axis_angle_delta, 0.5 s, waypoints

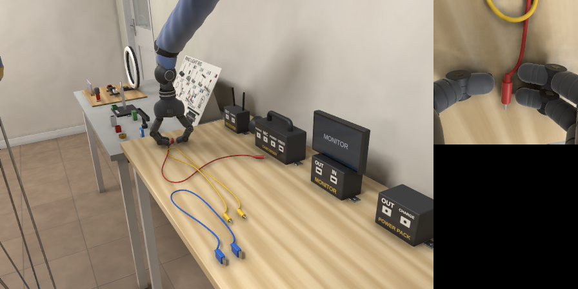R 710 -202 2, 0 0 -100, -57 82 0, 24, tips 0 -24 158, 15 22 160, -15 22 160. Base. Camera -352 -1015 558, 79 46 -40, 48 -87 -5

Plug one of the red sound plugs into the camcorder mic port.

position: 0.0 0.0 -0.4; gripper: 1.5; thumb: 0.0 0.4 0.0; index: 0.0 -0.5 0.1; middle: 0.0 -0.5 0.1
base: 0.0 0.0 0.0
